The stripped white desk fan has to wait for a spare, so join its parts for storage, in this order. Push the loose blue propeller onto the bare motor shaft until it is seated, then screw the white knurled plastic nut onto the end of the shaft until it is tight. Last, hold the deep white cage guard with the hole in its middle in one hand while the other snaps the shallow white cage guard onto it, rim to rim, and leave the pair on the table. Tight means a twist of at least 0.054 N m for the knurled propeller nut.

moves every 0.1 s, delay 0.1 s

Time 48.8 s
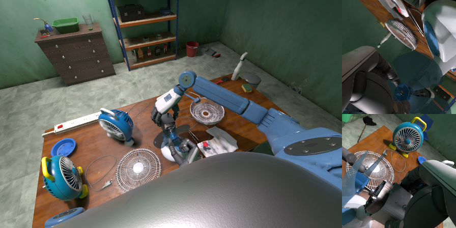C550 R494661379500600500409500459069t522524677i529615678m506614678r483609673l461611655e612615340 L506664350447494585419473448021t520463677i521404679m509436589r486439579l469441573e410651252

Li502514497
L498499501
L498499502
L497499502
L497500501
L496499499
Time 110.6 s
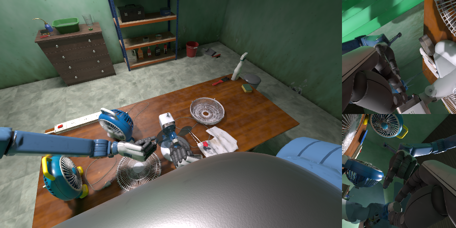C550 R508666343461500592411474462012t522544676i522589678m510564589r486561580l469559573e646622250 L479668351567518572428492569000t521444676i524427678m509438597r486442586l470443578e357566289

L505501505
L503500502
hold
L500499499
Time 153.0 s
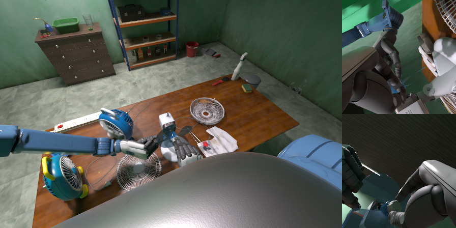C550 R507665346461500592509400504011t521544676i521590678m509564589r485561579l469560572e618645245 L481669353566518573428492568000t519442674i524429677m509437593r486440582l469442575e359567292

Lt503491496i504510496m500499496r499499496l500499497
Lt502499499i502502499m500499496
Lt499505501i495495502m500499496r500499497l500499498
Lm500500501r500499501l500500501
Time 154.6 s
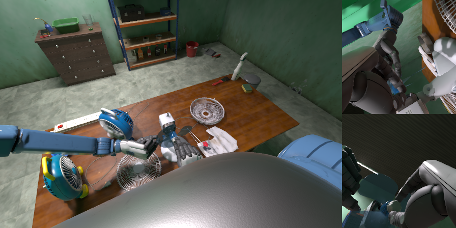C550 R507665346461500592512401505011t521544676i521590678m509564589r485561579l469560572e617645244 L481669353566518573428492568000t520445673i526424679m509435587r486438577l468440571e359567292

Lt504476492i503527488m500502507l501502505
Lt505462484i506539479m500500502r500501502l501501502
Lt505469486i508532483m500499496r500499497l500499497
R500500499499500502500 Lt505477490i507524488m500499496l501499497
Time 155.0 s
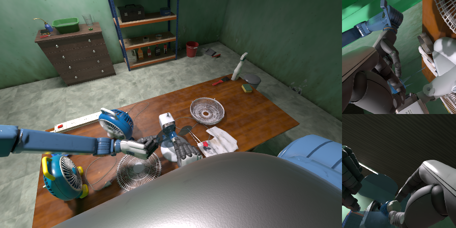C550 R507665346461500592512401505011t521544676i521590678m509564589r485561579l469560572e617645244 L481669353566518573428492568000t518441672i524428677m509437593r486440583l469442575e359567292

R500500499498500504500 Lt504485494i505517493m500499496r499499496l500499497
Lt503493497i504509496m500499496r499499497l500499497
Lt502501500i503502500r499499497
Lt499507501i496495501m500499497r500498498l500499498
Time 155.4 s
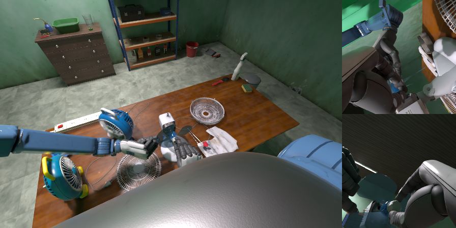C550 R507665346461500592516402507011t521544676i521590678m509564589r485561579l469560572e616646244 L481669353566518573428492568000t521440672i529428678m509435587r486439578l468440571e360567292

R500499499500500500500 Li498496502m500501503r500500502l501500502
Li499497501m500502506r500501505l501502505
Lt502487496i502515494m500502508r500502507l501502506
Lt504470489i505533484r500502504
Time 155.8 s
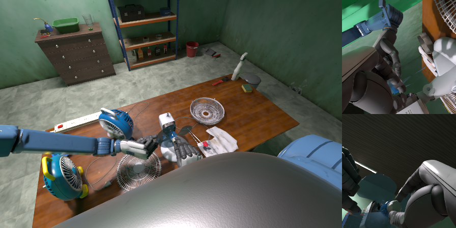C550 R507665346461500592516402507011t521544676i521590678m509564589r485561579l469560572e616646244 L481669353566518573428492568000t519446673i526424679m509437590r486439581l469441573e359567292

Lt505463484i506537479m500500501r500501500l501500500
Lt505472488i506528485m500499496r500499496l500499497
Lt506480492i506522490
Rt501506499i501492498 Lt505489495i505514494m500499496r500499496l500499497
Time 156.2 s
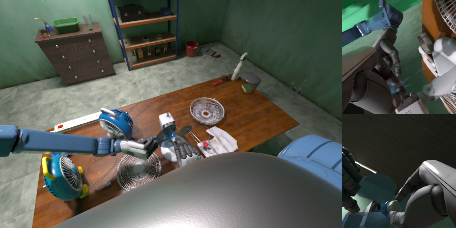C550 R507665346461500592516402507011t521544676i521590678m509564589r485561579l469560572e616646244 L481669353566518573428492568000t517440672i524428677m509437591r486440581l469441573e359567292

Rt500502499i500497499 Lt504496498i504506498m500499496r500499497l500499497
Rt500499500i500501500 Lt503504500i503499501m500499496r500499497l500499497
Lt501507501i498495502m500499498r499498498l500499499
Rt500499500i500501500 Lm500501504r500500503l501501503
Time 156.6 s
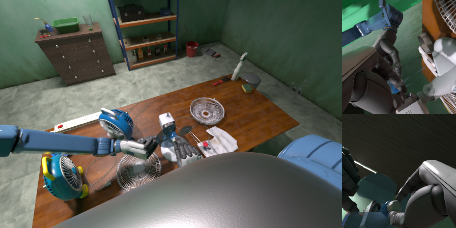C550 R507665346461500592516402507013t521543676i521591678m509564589r485561579l469560572e616646244 L481669353566518573428492568000t519443672i527427678m509435586r486439577l468440570e359567292

Rt500499500i500501500 Lt502496499i500505498m500502507r500502506l502502506
Rt500498500i500501500 Lt503477493i503524489m500502507r500502506
Rt500499500i500501500 Lt505463485i506538479m500501503r500501502l501501502
Lt504468486i500531482m500499497r500499497l500499498
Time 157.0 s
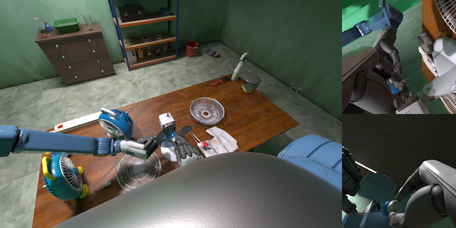C550 R507665346461500592516402507016t521542676i521593678m509564589r485561579l469560572e616646244 L481669353566518573428492568000t520438671i536434676m509437593r486440583l469442575e359567292

Rr501500500l499500500 Lt505486494i496512494m500499496l500499497
Rm500500503r501499502l500499502 Lt508498499i502504499m500499496r500499496l500499497
R500499498m500501506r501495505l501496504 Lt509503502i503498503m500499496r499499497l500499497
R500499497t501499500m500499506r500497509l501498506 Lt508510504i502492505m500499496r499499497
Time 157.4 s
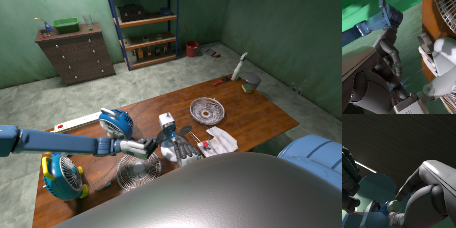C550 R507665346461500592516402507016t521541676i521593678m509564591r486560580l468559573e616646244 L481669353566518573428492568000t513428667i529441672m509436589r486439579l469441572e359567292

Rm500498510r499499506l502497505 Lt503516506i497484506m500499496r499499497l500499498
Rt500499500m500498508r499500504l501499507 Lt503515505i498486505m500500502r500500501l501500501
Rm499501505r500500503 Li500487505m500502506r500501504l501502504
Rm499500503r500500503l500501504 Lt504513504m500502508r501502506l501502506
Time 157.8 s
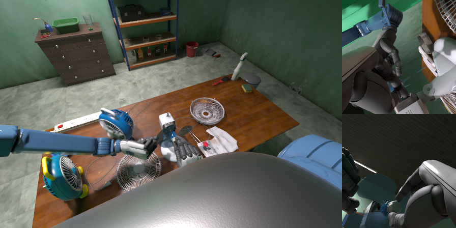C550 R507665345461500592516402507016t521540676i522594678m509562601r486557588l470555581e616646243 L481669353566518573428492568000t512433668i528437675m509435587r486439578l468440571e359567292

Rt500501500i500497499m500500504r500500505l501500503 Lt506509504i500492503m500502506r500502505l501502505
Rt500504500i500494499m500499504 Lt504487497i501514495m500501505r500501504l501501504
Ri500494500 Lt506470489i504530485m500500502r500500502l501500501
Rt500504500i500501500 Lt507463483i505538478m500499498r500499498l501499499
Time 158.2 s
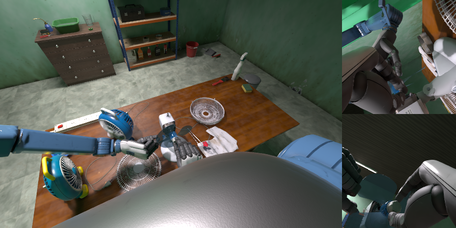C550 R507665345461500592516402507013t521543676i522591678m509562605r486557593l470555584e616646243 L481669353566518573428492568000t518441672i530430678m509438595r486441585l469443577e359567292

Rt500500499i500499500 Lt508465484i505536479m500499496r500499496l501499497
Rt500504499i500495498m500500498r500500499l500500499 Lm500500496l500499497
Rt501507498i501490497m500499495r500500496l500500496 Lt512466485m500499497r499499497l500499497
Rt500508498i501490497l501500496 Lm500499498
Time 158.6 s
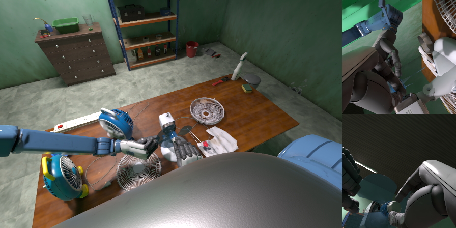C550 R507665345461500592516402507011t521544676i522590678m509562604r486557593l470555584e616646243 L481669353566518573428492568000t512437672i524431677m509437591r486440581l469441574e359567292

Rm500500495r500500496l501501496 Lt513467485m500499498
Rm500500495r500500496l501501496 Lt513467485i508537479r500499499
Rt501508498r500501496 Lt514467485i508538479
Rm500500496r500501496l500501497
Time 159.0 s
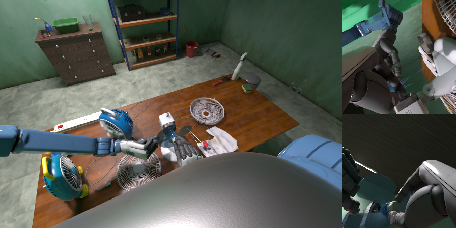C550 R507665345461500592516402507010t521544676i522590678m509562598r486557587l470556579e616646243 L481669353566518573428492568000t512436672i524430677m509436589r486439580l469441572e360567292

Rm500500496r500501496l500501497
hold
Rm500500496r499501496l500501497
hold
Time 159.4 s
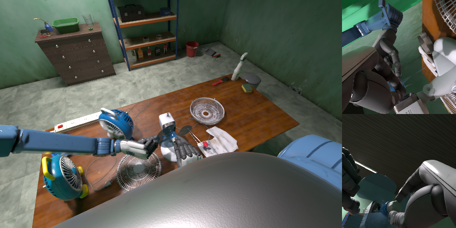C550 R507665345461500592516402507010t521544676i522590678m509562593r486558583l470557575e616646243 L481669353566518573428492568000t512435672i524429678m509436589r486439579l469441572e359567292

Rm500501497r499502498l500501498
hold
Rm500502498r500502499l500501499
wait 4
Rt501505499i501495499m500500502r500499501l500500501
Rt500496500i500504500m500500503r500499503l500499502
Rt498495500i502505500m500499504r500499504l501499503
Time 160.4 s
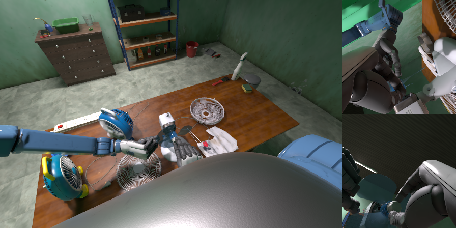C550 R507665345461500592516402507011t521544676i522590678m509564589r486560580l469559573e616646243 L481669353566518573428492568000t512435672i524429678m509436589r486439579l469441572e359567292

Rt491497500i508502500m500499504r500500504l501499503
Rt484503500i514497500m500500503r500500503l501500503
Rt482508500i517492500m500500503
Rt488510500i512491500r500499502
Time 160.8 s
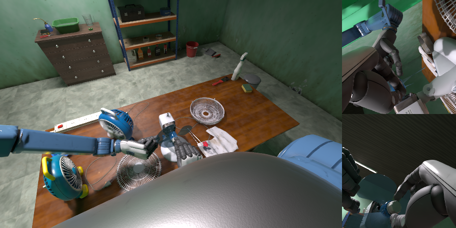C550 R507665345461500592516402507016t513541676i530593678m509563594r486559585l469558576e616646243 L481669353566518573428492568000t512435672i524429678m509436589r486439579l469441572e359567292

Rt497510500i503491499m500500502l500499501
Rt506511499i496489498r500500502
Rt509511499i493489497m500500501l500500501
Rt510506500i495492498m500500501r500500501
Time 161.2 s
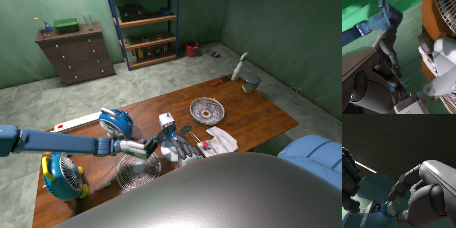C550 R507665345461500592516402507000t503552676i540582677m509563597r486559587l469557578e616646243 L481669353566518573428492568000t512435672i524429678m509436589r486439579l469441572e359567292

Ri495493498l501500501
Rt511505499i495494497m500500501
Rt512505498i494494497r500500501
Rt513506497i492494496
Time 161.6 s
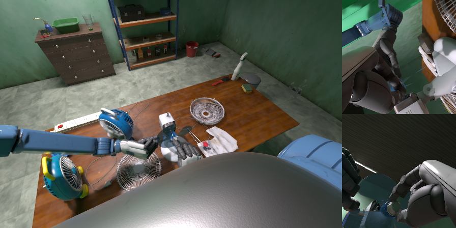C550 R507665345461500592516402507002t506550677i536584678m509563598r486559588l469557579e616646243 L481669353566518573428492568000t512435672i524429678m509436589r486439579l469441572e359567292

Rt514507497i492493497
Rt513509497i492492497m500500501
Rt512510497i494490497
R500500499t510512497i496489497
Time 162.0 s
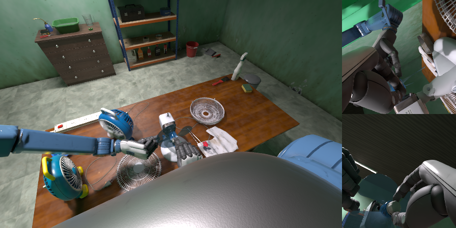C550 R507665345461500592516402507011t515544676i527589678m509563598r486559588l469557579e616646243 L481669353566518573428492568000t512435672i524429678m509436589r486439579l469441572e359567292

Rt503500499i497500499
Rt501497499i499504499
Rt499496499l500500501
Rt494498500i505502500
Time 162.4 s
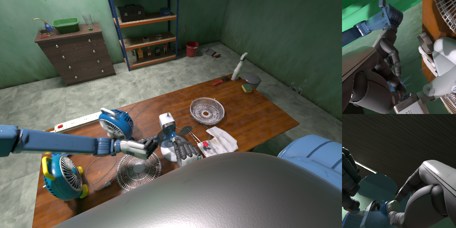C550 R507665345461500592516402507014t521543676i522592678m510563599r486559588l469557579e616646244 L481669353566518573428492568000t512435672i524429678m509436589r486439579l469441572e359567292

Rt487501500i512498500
Rt482507500i517493500
Rt485509500i515491500
Rt494510500i507491500
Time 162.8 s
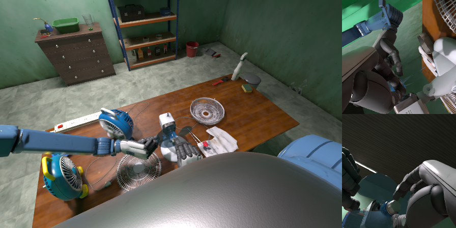C550 R507665345461500592516402507011t505544676i537590677m509563599r486559589l469557580e616646243 L481669353566518573428492568000t512435672i524429678m509436589r486439579l469441572e359567292

Rt503511500i499490499
Rt509512499i494489498
Rt510507500i494491498
Rt509505499i494492497
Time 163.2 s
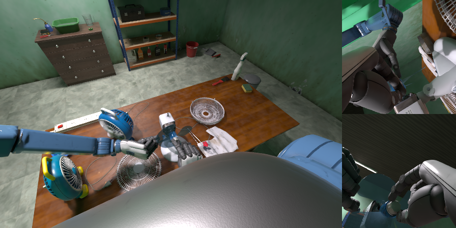C550 R507665345461500592516402507000t504553676i540583678m509563599r486559589l469557580e616646243 L481669353566518573428492568000t512435672i524429678m509436589r486439579l469441572e359567292

Rt510505499i494493497
Rt510505498i493493496
Rt512505498i493493497
Rt513506498i492493497
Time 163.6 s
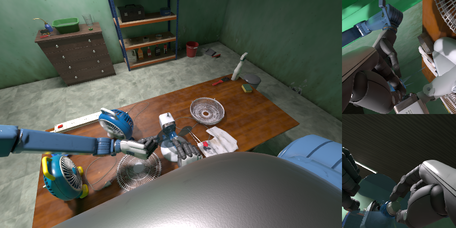C550 R507665345461500592516402507002t506551676i536585678m509563599r486559589l469557580e616646244 L481669353566518573428492568000t512435672i524429678m509436589r486439579l469441572e359567292

Rt514507498i492492497
Rt515508498i493491497
Rt516508498i494491497
Rt514509498
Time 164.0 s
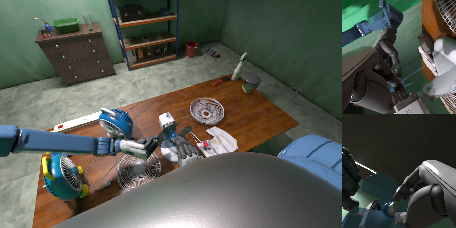C550 R507665345461500592516401506007t508547675i527588678m509563599r486559589l469557580e616646244 L481669353566518573427492568000t512436672i524430677m509436589r486439579l469441572e359566292

Rt514504499i498496498
Rt513497500i498503499
Rt513494501i499506500
Ri499504500
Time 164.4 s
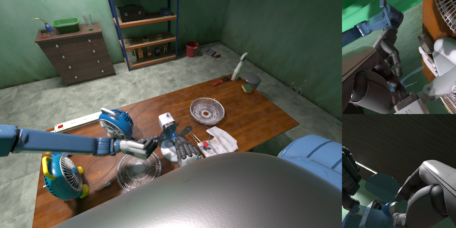C550 R507665345460500592515401506011t517545676i523590677m509563599r486559589l469557580e616646244 L481669353566518572428492568000t512436672i524430677m509436589r486439579l469441572e360566292

hold
Rt500499500
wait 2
Rt500499501m499500503r500499502l500499502
Rr500500503l501498504
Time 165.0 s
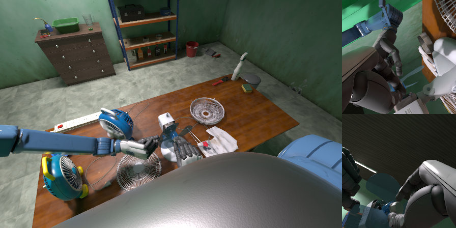C550 R507665345461500592516402507017t522540676i522594677m509563599r486559589l469557580e616646243 L481669353566518573428492568000t512436672i524430677m509436589r486439579l469441572e359567292

Rm499500503l501498504
R501499500502499495500m500500503r500500503l501500502 L498498497t513474489i506532483m500501502r500501501l501501501
R503498500505497489500l500500501e517493515 L496498494t511492498i502511494m500501508r500504504l502503504
R504498501507496485500m500500503r500499502 L493497492t509511503i498489501m500502515r500503511l502504508
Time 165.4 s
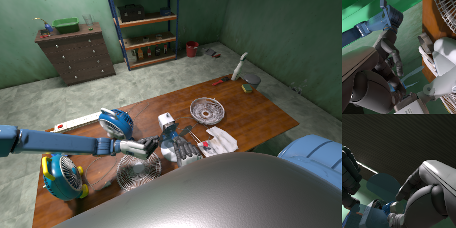C550 R507665345460500592512401506019t521539677i522595678m509562603r486558593l470556584e617645244 L481669353566518573427492568000t512436672i525430677m509437590r486440580l469441573e359567291

R504498502508495484500 L492496490500501500500t509515504i498487501r500502512l501502507
R503499501506496488500m500499502 L492492492499503500500m500500508l500501505
L494488495498506500500r500500503l500500502
L498485500497508500500r500500502l500500503
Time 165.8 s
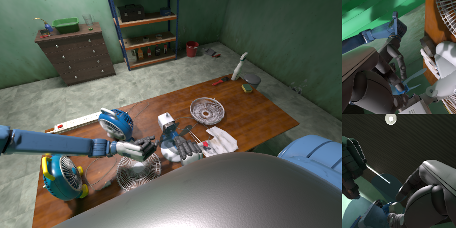C550 R508665346455500589493400497018t521539677i522595678m509562605r486558594l469555585e625641250 L477667349568519571429492570001t521450676i523417678m509438605r486443592l470445581e357564290

R500499499 L501486503496508501500t500501500
L505490506497507501500l501500502
L507496507l501500502
L509500506
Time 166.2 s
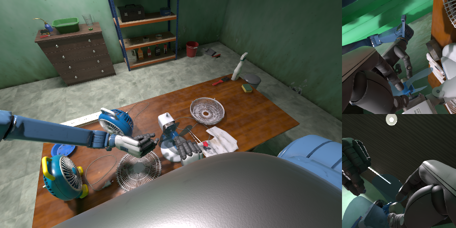C550 R508665346455500589493400496018t521539677i522595678m509561606r486558594l469555585e626640251 L479662351575522563437495577003t522451676i523416679m509438605r486443594l470445584e362554296

L508501505l500500501
L508500505
L507501505
L507501505
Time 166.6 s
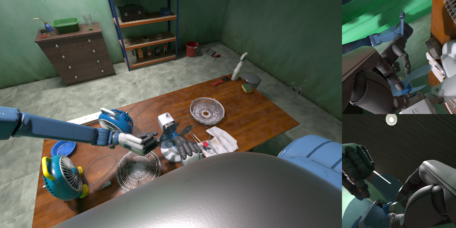C550 R508665346455500589493400496018t521539677i522595678m509561606r486558594l469555585e626640251 L482663353575522562437495578003t522451676i523416679m509438605r486443594l470445585e365555299

L506501504
hold
L501500499
hold
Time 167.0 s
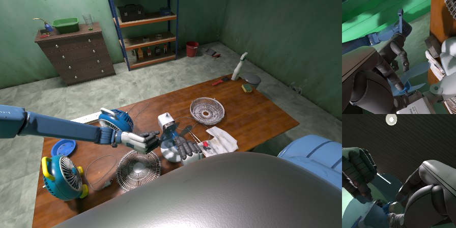C550 R508665346455500589493400497018t521539677i522595678m509561606r486558594l469555585e626640251 L484664355575522562437495577003t522451676i523416679m509438605r486443594l470445585e367556301

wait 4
L499499499
hold
hold
L499498498
hold
R500499499
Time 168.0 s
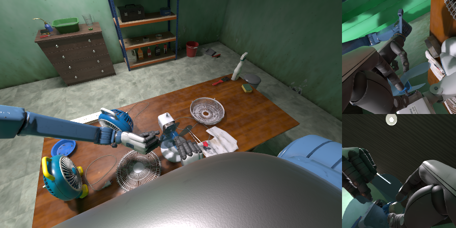C550 R508665346455500589493400496018t521539677i522595678m509561606r486558594l469555585e626640251 L484664355575522562437495577003t522451676i523416679m509438605r486443594l470445585e367556301

R502499500
R503499500
hold
hold
